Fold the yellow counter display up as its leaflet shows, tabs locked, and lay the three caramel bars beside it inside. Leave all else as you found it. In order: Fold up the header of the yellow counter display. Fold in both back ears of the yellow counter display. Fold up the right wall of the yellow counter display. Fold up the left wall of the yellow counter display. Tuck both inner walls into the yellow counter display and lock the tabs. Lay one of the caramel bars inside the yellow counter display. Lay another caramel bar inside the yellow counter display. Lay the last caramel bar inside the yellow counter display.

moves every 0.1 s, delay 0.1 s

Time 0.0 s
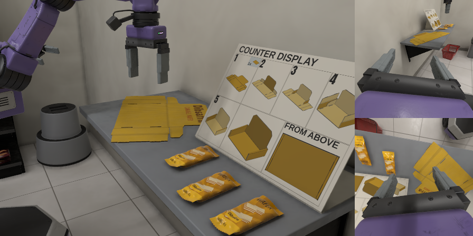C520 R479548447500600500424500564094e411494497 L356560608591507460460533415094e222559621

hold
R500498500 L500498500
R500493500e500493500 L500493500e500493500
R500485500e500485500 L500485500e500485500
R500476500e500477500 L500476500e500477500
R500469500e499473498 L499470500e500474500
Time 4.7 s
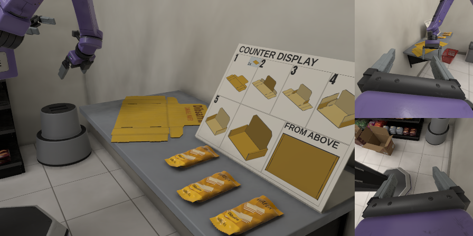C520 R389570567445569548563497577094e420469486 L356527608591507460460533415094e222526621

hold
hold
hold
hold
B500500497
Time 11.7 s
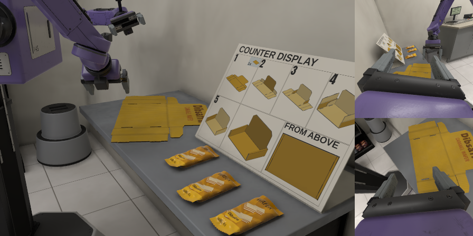C520 R447564479501568573600497502094e407463402 L457521530529507404409533475094e381518640

R518559514500497500500 L540539474512501509500
R522563511 L545543470513501510500
R517547506 L543542469513502510500
R508525503 L540540470513502509500
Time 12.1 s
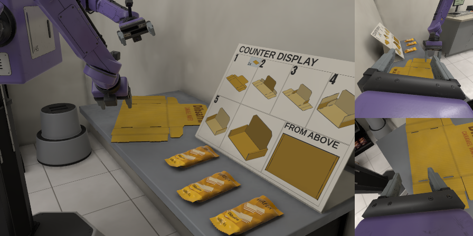C520 R452580483498568573600497505070e421475402 L467531523526520405406528480094e398498635

L539539471512502509500
L540540471512502509500e557486452
L542541471513501510500e553490448
L542541472513501510500e549493443
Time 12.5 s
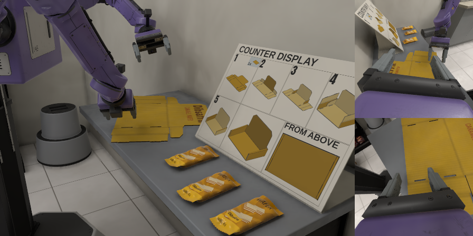C520 R454586483499568573600496505070e425481402 L483547512519538409403519488094e424489616

L542540472513501510500
L541540473513501509500
L541540473513501509500
L541541473513501509500
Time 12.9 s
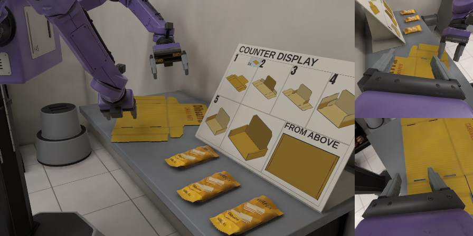C520 R454586483499568573600496505070e425481402 L495559503512551415401510492094e436488600

L541542474513501509500
L540542476512501508500
L536545482509501507500
L532547488506500505500
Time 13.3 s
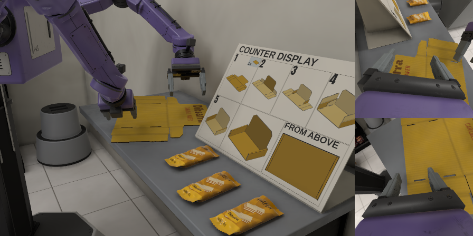C520 R454586483499568573600496505070e425481402 L508573494504564423400500495094e445495576

L522537494
L512521499502499500500
hold
L501501502
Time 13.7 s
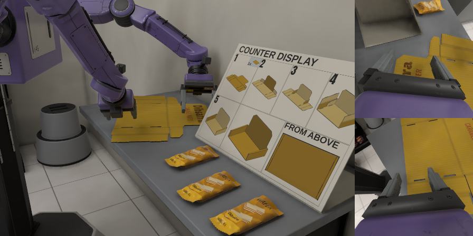C520 R454586483499568573600497505070e425481402 L517586490500568426400496496094e448511563

hold
hold
hold
hold
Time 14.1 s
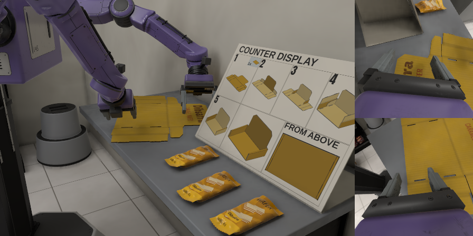C520 R454586483499568573600496505070e425481402 L517586491501568427400497495094e448511563

R501510500 L501510500
R501519499 L501519499
R502524499 L501524498
R501521499 L502520498
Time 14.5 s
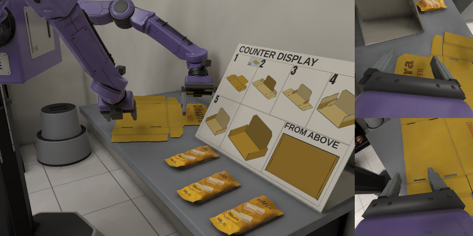C520 R454588483499568573600496505070e427483402 L517588491501568427400497495094e448513562

R501513499 L501512499
L500505500500500500500
hold
hold
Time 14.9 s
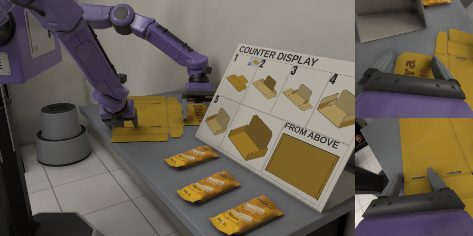C520 R454593483499568574600496505069e429488401 L518593490502568427400497495094e448518561

hold
R502504500 L496503500
R504504500 L493502500
R507504500 L492502500
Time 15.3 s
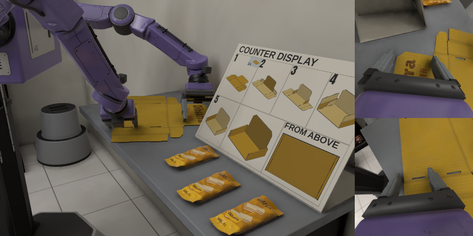C520 R455593483499568574600497505070e429488401 L517593490502568427400497495094e448518561

R508505500 L494501500
R508505500 L497499499
L499495499
L498488499
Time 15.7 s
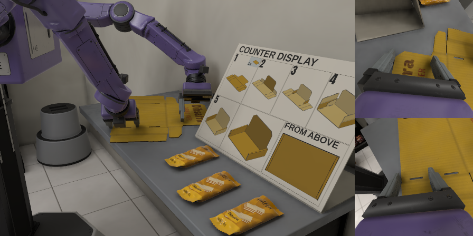C520 R455593483497567574600497506073e429488402 L515592490502568427400497495094e448515563

L497479499
L493468499
L488459499
L480451498
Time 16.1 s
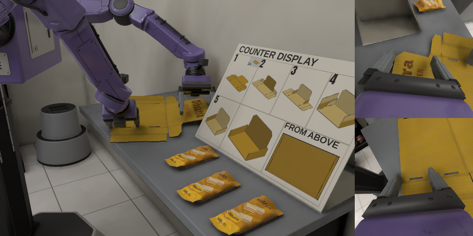C520 R455593483497567574600497506073e429488402 L515585490502568427400498494094e448509564

R506505500499502500507 L476452498
L491470499500501502500
L512495500500501503500
L526522501500501504500
